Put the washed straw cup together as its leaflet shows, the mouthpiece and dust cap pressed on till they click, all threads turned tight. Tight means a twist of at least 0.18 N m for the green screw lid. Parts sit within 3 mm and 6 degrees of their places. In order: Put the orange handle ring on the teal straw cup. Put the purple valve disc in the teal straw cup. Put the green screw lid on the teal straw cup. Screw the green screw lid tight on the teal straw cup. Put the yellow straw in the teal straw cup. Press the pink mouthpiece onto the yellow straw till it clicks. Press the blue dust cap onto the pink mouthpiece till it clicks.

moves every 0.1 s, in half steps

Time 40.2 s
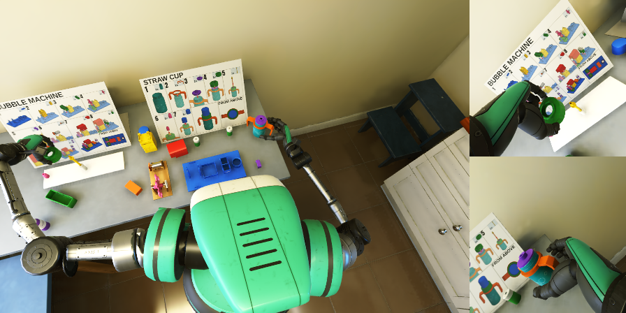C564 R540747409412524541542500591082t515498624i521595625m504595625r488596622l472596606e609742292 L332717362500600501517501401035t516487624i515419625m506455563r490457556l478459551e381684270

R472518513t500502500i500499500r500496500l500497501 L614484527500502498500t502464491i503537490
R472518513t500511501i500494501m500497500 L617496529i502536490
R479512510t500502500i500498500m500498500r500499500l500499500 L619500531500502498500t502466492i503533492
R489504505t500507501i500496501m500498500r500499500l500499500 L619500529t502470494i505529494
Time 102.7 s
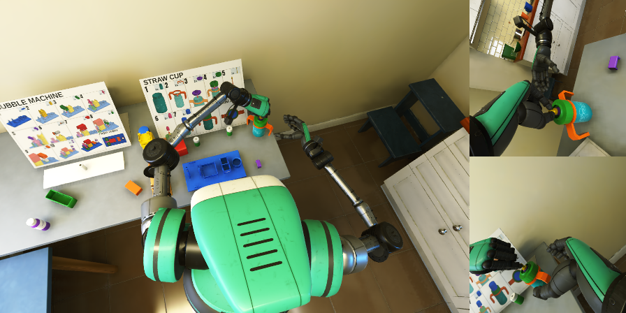C564 R555732402412524540541500591081t515499624i521595625m504595625r487595622l473593608e626724285 L531726411516593534405505532000t515462624i516444625m506457574r490460566l478461559e442698350

hold
L500502500
L500506500t500503500i500497500
Lt500508500i499491500
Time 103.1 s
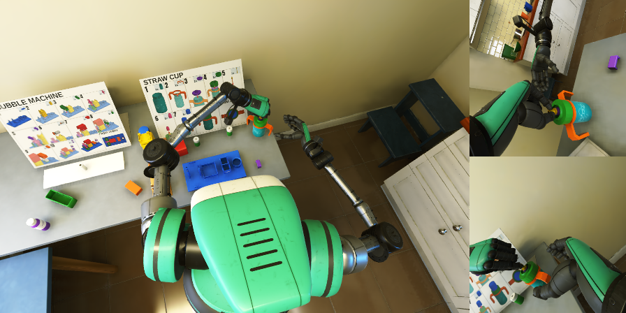C564 R555732402412524540541500591081t515499624i521595625m504595625r487595622l473593608e626724285 L531727411517593534405505532000t515464625i516443625m506457574r490460566l478461559e442698350

Lt500509500i499491500
hold
hold
hold
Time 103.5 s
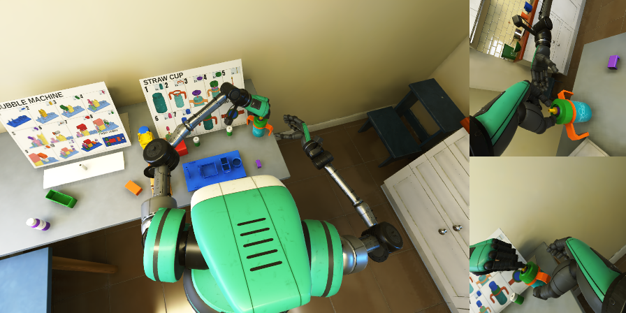C564 R555732402412524540541500591081t515499624i521595625m504595625r487595622l473593608e626724285 L531727411516593534405505532011t515472624i515435625m506457574r490460566l478461559e442698350

L500496500
L500488500e498490500
L498476498t500502500i500498500e498482502
L494458499t500508500i500492500
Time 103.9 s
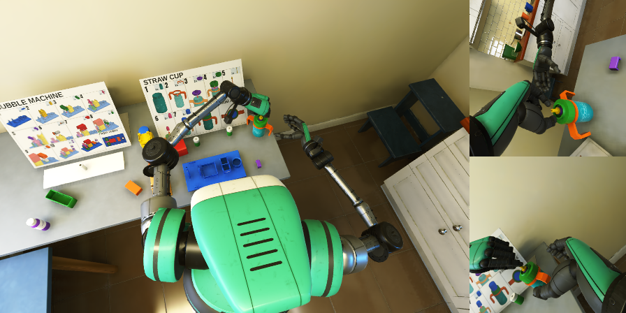C564 R555732402412524540541500591081t515499624i521595625m504595625r487595622l473593608e626724285 L531724411516593534405505532012t515473624i515434625m506457574r490460566l478461559e442696350

L482444498500498500500t500513500i500487500
L448450496502490500500t500517500i500483500
L410464496504484502500
L386474495504480502500e403492471
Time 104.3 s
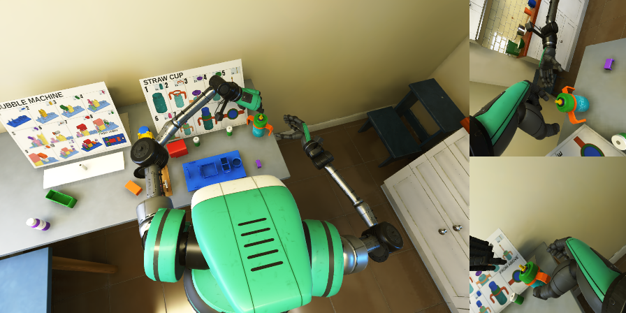C564 R555732402411524540541501591081t515499624i521595625m504595625r487595622l473593608e626724285 L518715410513592537403503525037t515489625i515417625m506457574r490460566l478461559e433693349

L382476495502480502500e405490465
L384478493502480502500e410492460
L384480491502480502500e417494454
L384480489502480502500e421494449
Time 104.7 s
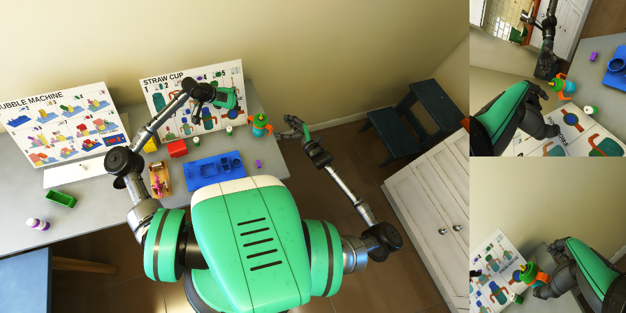C564 R555732402412524540541500591081t515499624i521595625m504595625r487595622l473593608e626724285 L495711409506591541401502511039t515491624i515416625m506457574r490460566l478461559e415692340

L383482487502480502500e426494445
L383490483502480502500e428496440
L383492481502480502500
L386494477502480502500
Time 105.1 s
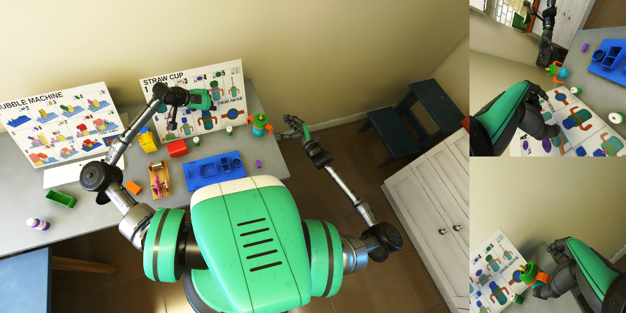C564 R555732402412524540541500591081t515499624i521595625m504595625r487595622l473593608e626724285 L471709405499590543400501497039t515491624i515416625m506457574r490460566l478461559e400691328

L386500473502478504500
L387502469504478504500
L387506465504480502500
L387508463502480502500
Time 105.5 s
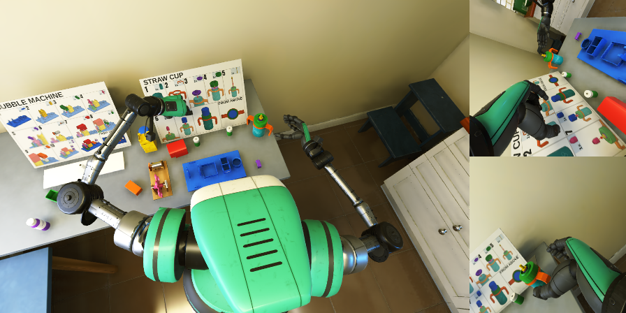C564 R555732402411524540541500591081t515499624i521595625m504595625r487595622l473593608e626724285 L448709398491589544402499482039t515491625i515416625m506457574r490460566l478461559e388690311

L388510461502480502500
L388510461502480504500
L390510462502480504500
L390512462502480502500
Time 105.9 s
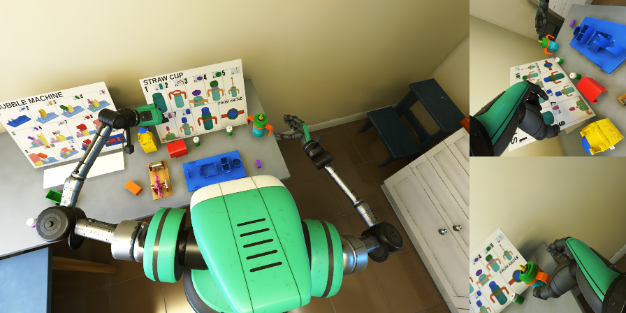C564 R555732402412524540541500591081t515499624i521595625m504595625r487595622l473593608e626724285 L425711391483588544405497468039t515491625i515416625m506457574r490460566l478461559e382686292

L390512460504480502500e490486412
L388512459504480502500
L390510460504478502500
L390516458502478504500
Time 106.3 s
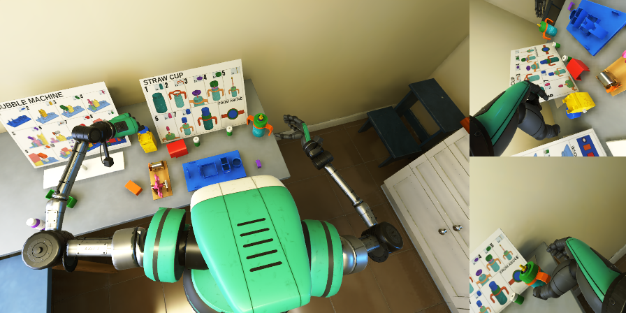C564 R555732402412524540541500591081t515499624i521595625m504595625r487595622l473593608e626724285 L403714382475587543411497455039t515491625i515416625m506457574r490460566l478461559e381684274

L395518452502478504500
L397522446502476504500
L400524443504474502500
L404530437504474504500
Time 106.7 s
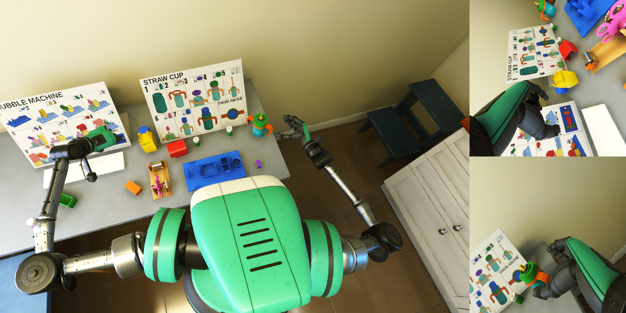C564 R555732402412524540541500591081t515499624i521595625m504595625r487595622l473593608e626724285 L382719371467585540420497440039t515491625i515416625m506457574r490460566l478461559e383681259

L411532432504472504500
L418538424504472504500
L424540421506470505500
L431546418506470505500
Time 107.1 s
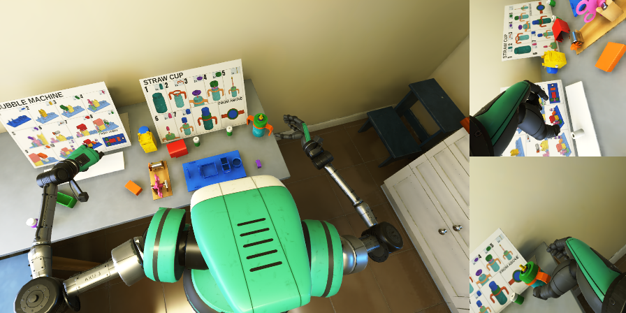C564 R555732402412524540541500591081t515499624i521595625m504595625r487595622l473593608e626724285 L366726356456583536434497425039t515491624i515416625m506457574r490460566l478461559e389680245

L435548416504470504500
L439550413504470502500
L439550413506468505500e540506444
L442550411506468505500
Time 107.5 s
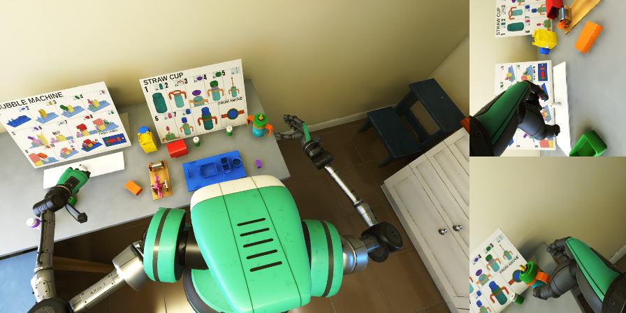C564 R555732402412524540541500591081t515499624i521595625m504595625r487595622l473593608e626724285 L353737339447580528452499412039t515491625i515416625m506457574r490460566l478461559e397680232

L445548415504470504500
L454542428502476502500e524464483
L466532448502482502500e511430505
L479518470502488502500e502440514
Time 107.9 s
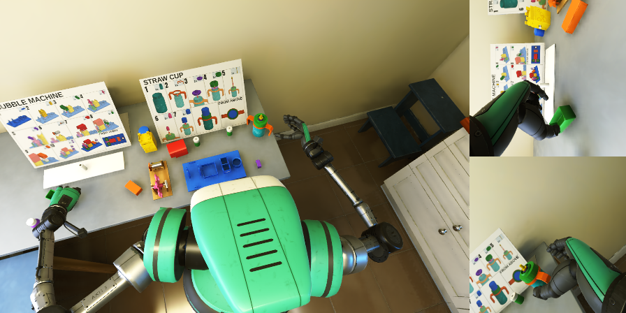C564 R555732402412524540541500591081t515499624i521595625m504595625r487595622l473593608e626724285 L344744325442579521466500406039t515491624i515416625m506457574r490460566l478461559e402675228

hold
hold
hold
hold
Lt500502500i501496500m500500504
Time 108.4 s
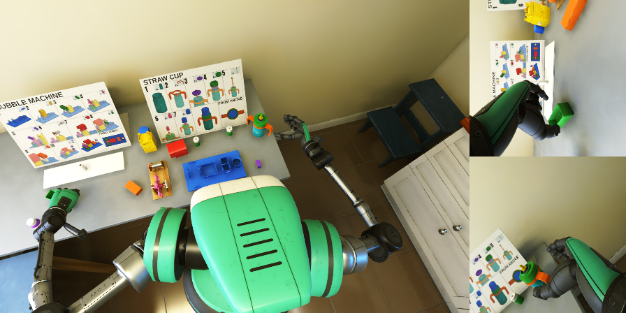C564 R555732402412524540541500591081t515499624i521595625m504595625r487595622l473593608e626724285 L344745325442579520468500405039t515491625i515416625m506457574r490460566l478461559e402671229

Lt500509501i503489501m499495523
Lt500516500i505486501m498472544
Lt500518498i506483498m499448544
Lt500513498i506489498m500447527
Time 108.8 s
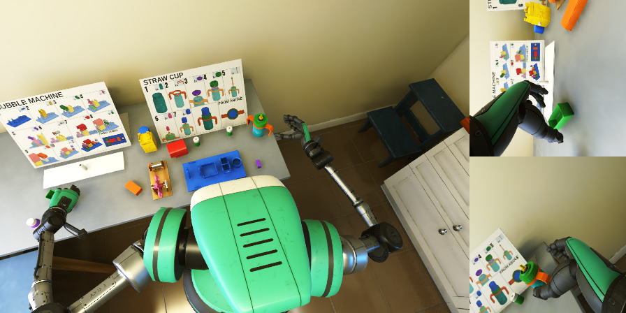C564 R555732402412524540541500591081t515499624i521595625m504595625r487595622l473593608e626724285 L344745325442579520467500405082t515508624i521399626m504421623r490460566l478461559e402671229

Lm502462508
Lm502482501
Lm501492500
L498500500t500498501i500503501m500504500
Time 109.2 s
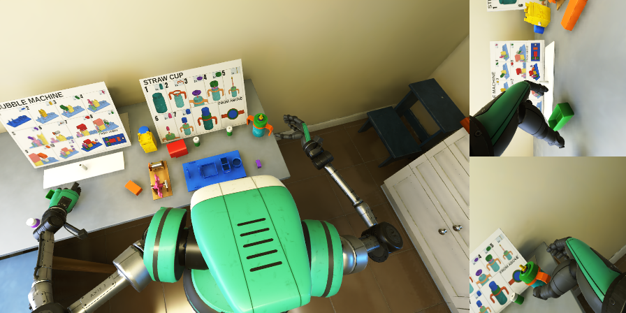C564 R555732402412524540541500591081t515499624i521595625m504595625r487595622l473593608e626724285 L344745325442579520467500405096t515512623i524394624m506394626r490460566l478461559e402671229

L491508505t500492501i500509501m500511499
L483516510t500487501i500512501m500511500
L479522512498500500500t500486501i500511500m500511500
L479522512i500510499m500506500
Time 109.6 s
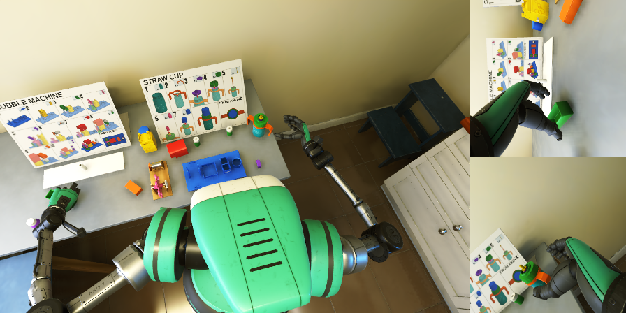C564 R555732402412524540541500591081t515499624i521595625m504595625r487595622l473593608e626724285 L340748327442579520467500405075t515498627i524408626m506408625r490460566l478461559e400674231

L483522510i500511500m500510500
L487522509t500498498i500511500m500511500
L492522503t500493499i500505500m500505500
L496522502t500490500i500504500m500505500
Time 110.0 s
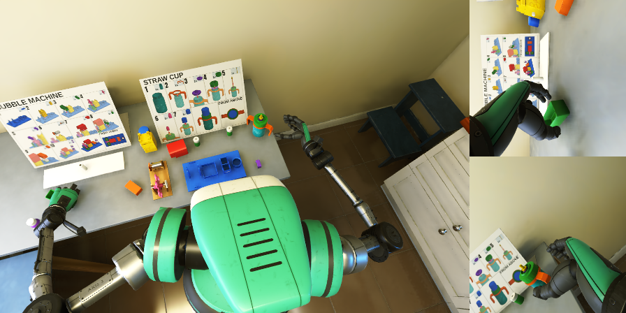C564 R555732402412524540541500591081t515499624i521595625m504595625r487595622l473593608e626724285 L338753328442579520467500405058t515492624i524419625m506418625r490460566l478461559e397677233

L500522500t500498500i500502500
L500522500t501493500i500507500m500507499r500500498l501500498
L500514498t500498500i500501500m500501500r500500501l501500500
Lt500493500i500502500m500503500r500499500
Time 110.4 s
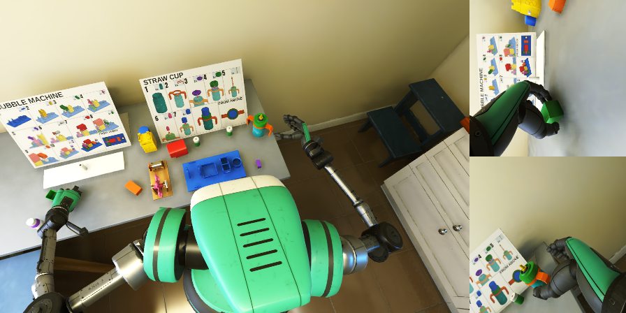C564 R555732402412524540541500591081t515499624i521595625m504595625r487595622l473593608e626724285 L338756328442579520468500405048t515486625i524423625m506422625r490460565l479461559e396679234

Lt499500500i500497500m500498501r500500501l500500501
Lt500498500i500503500m500503500
L500500500t500495500i500505500m500505500
Lt500495500
Lt500495500i500505500m500505500
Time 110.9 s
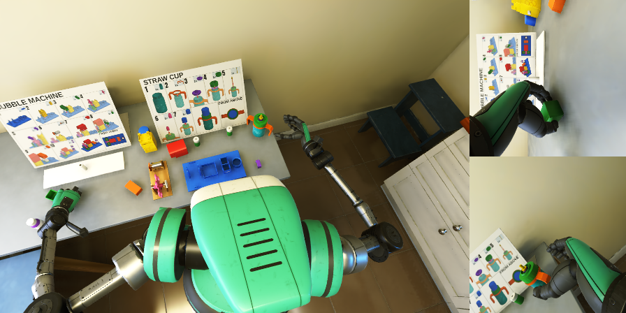C564 R555732402412524540541500591081t515499624i521595625m504595625r487595622l473593608e626724285 L338756328442579520468500405041t515482625i524426625m506425625r490460566l479461559e396679234

Lt500495500i500505500m500505500
Lt500499500i500502500m500502500
Lt501492498i499503499m500503499r500500499l500500499
Lt501484496i499506498m500506497r500500497l500500497
Lt502478495i499509498m500508497l501500497
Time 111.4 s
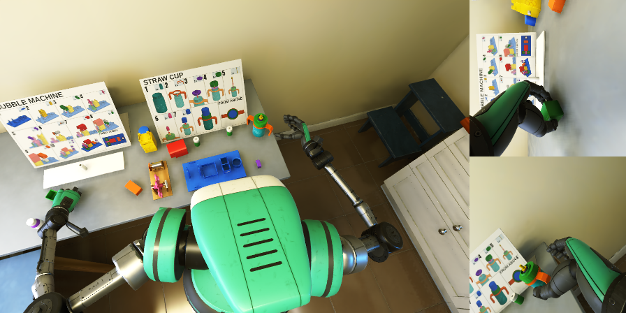C564 R555732402412524540541500591081t515499624i521595625m504595625r487595622l473593608e626724285 L338756328442579520468500405035t515479624i523429625m506429625r490460565l479461558e396679234

Lt501481495i499510498r500500497
Lt501480495i499511498m500510497r500500497l501499498
Lt501481495l500500498
Lr500500497l500500498
Lr500500497l500500498
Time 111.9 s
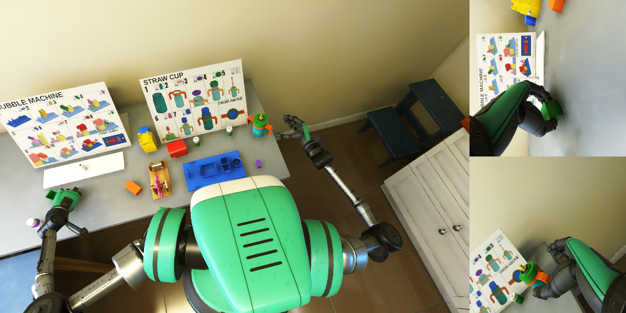C564 R555732402412524540541500591081t515499624i521595625m504595625r487595622l473593608e626724285 L338756328442579520468500405034t515478624i524429625m507429625r490460560l479461554e396679234

hold
Lr500499498l500499498
L500486500
L502462500500500498500
L506446503497502492500r499499498l500499499
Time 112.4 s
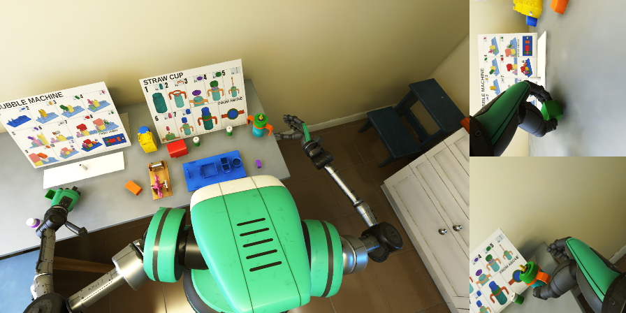C564 R555732402412524540541500591081t515499624i521595625m504595625r487595622l473593608e626724285 L338753328442579520467500405034t515478624i524429625m507429625r490459558l479460552e397678233

L516446504490504481500e501468508
L523452507485504472500e494468517
L527458511483506468500r500498499l500499499e489474523
L529460511482506466500e485484526
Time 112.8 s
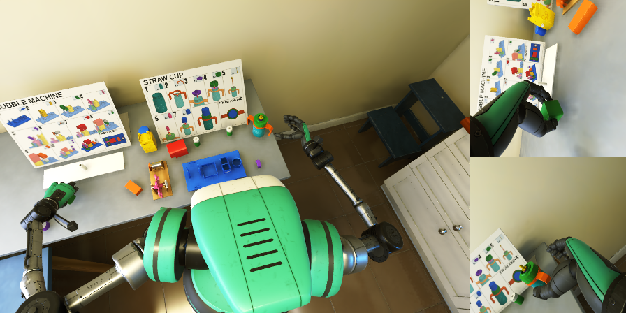C564 R555732402412524540541500591081t515499624i521595625m504595625r487595622l473593608e626724285 L343744329457589514464497407034t515478624i524429625m507429625r490458556l478459551e396672236

L529462511482506464500e482486532
L529464511482506464500
L529468511482506466500
L529472511480506466500
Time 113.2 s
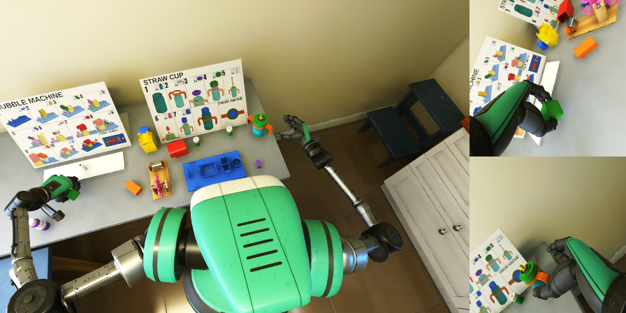C564 R555732402412524540541500591081t515499624i521595625m504595625r487595622l473593608e626724285 L350737331480598504458495409034t515478624i524429625m507429625r490457556l478458551e393670242

L527478509480506466500
L525484509482506464500
L525492509482506464500
L525498511482506466500
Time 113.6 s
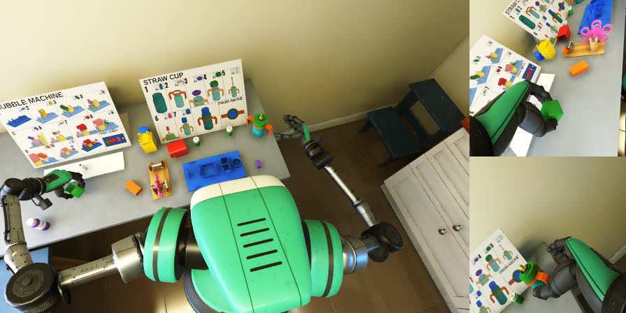C564 R555732402412524540541500591081t515499624i521595625m504595625r487595622l473593608e626724285 L356733332505599491453495412034t515478624i524429625m507429625r490457556l478458551e388671252

L525502511480506466500
L525506511480506466500
L525508509482506466500
L525508509482506466500
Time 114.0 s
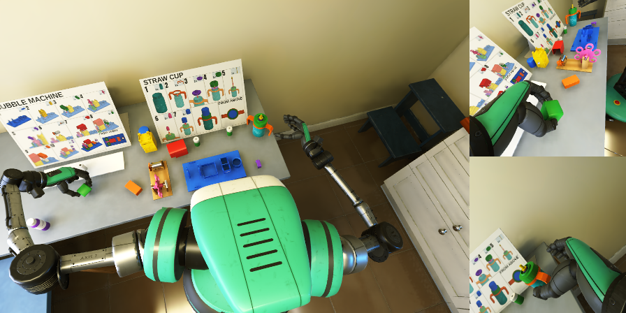C564 R555732402412524540541500591081t515499624i521595625m504595625r487595622l473593608e626724285 L362734334528594478448495415034t515478624i524429625m507429625r490457556l478458551e383675262

L525508509482506464500
L525510509480506464500
L525510509480506466500
L527510509482508466500
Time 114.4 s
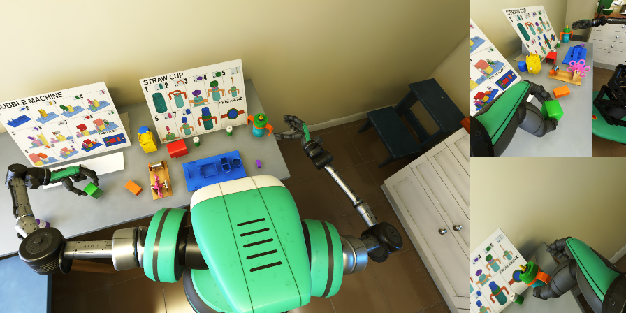C564 R555732402412525540541500591081t515499624i521595625m504595625r487595622l473593608e626724285 L367735335548580465443498418034t515478624i524429625m507429625r490457556l478458551e381681274

L527508509482508466500
L523508507483506470500
L519508506485504476500
L512504503490502485500
